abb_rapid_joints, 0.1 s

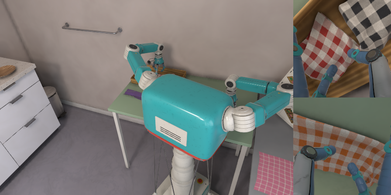R joints 83 40 -81 113 84 -81 9, 380 -93 88, 3 0 -100, 15 99 0, 32, tips 0 -23 123, 94 0 110, 0 22 123, -96 0 108. L joints 77 83 -89 76 103 -74 -59, 478 549 108, -1 3 -100, -39 92 3, 28, tips 0 21 123, 92 0 112, 0 -21 123, -92 0 112. Torso joints 423. Base. Camera -739 -462 1095, 56 55 -62, 64 -76 -9
T_ROB_R: MoveAbsJ [83.4,40.2,-80.8,113.4,83.7,-81.4,8.7], vmax, fine, tool0;
T_ROB_R: g_MoveTo 31.7;
T_ROB_R: Set_thumb [0.0,-22.7,122.9];
T_ROB_R: Set_index [94.4,0.0,110.2];
T_ROB_R: Set_middle [0.0,22.4,123.1];
T_ROB_R: Set_ring [-96.3,0.0,108.3];
T_ROB_L: MoveAbsJ [76.6,82.9,-88.8,76.5,102.8,-74.0,-59.5], vmax, fine, tool0;
T_ROB_L: g_MoveTo 28.1;
T_ROB_L: Set_thumb [0.0,21.0,123.2];
T_ROB_L: Set_index [91.9,0.0,112.3];
T_ROB_L: Set_middle [0.0,-20.5,122.8];
T_ROB_L: Set_ring [-92.4,0.0,111.8];
Set_torso [423.5];
Set_base [0.0,0.0,0.0];

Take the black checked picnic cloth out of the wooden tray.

T_ROB_R: MoveAbsJ [83.6,38.8,-81.6,114.7,83.0,-81.0,6.2], vmax, fine, tool0;
T_ROB_R: g_MoveTo 32.1;
T_ROB_R: Set_thumb [0.0,-22.8,122.9];
T_ROB_R: Set_index [96.3,0.0,108.3];
T_ROB_R: Set_middle [0.0,22.9,123.0];
T_ROB_R: Set_ring [-96.3,0.0,107.9];
T_ROB_L: MoveAbsJ [74.5,82.8,-88.6,72.2,103.1,-73.5,-68.9], vmax, fine, tool0;
T_ROB_L: g_MoveTo 28.0;
T_ROB_L: Set_thumb [0.0,21.5,123.1];
T_ROB_L: Set_index [95.9,0.0,108.3];
T_ROB_L: Set_middle [0.0,-20.9,123.0];
T_ROB_L: Set_ring [-95.8,0.0,108.6];
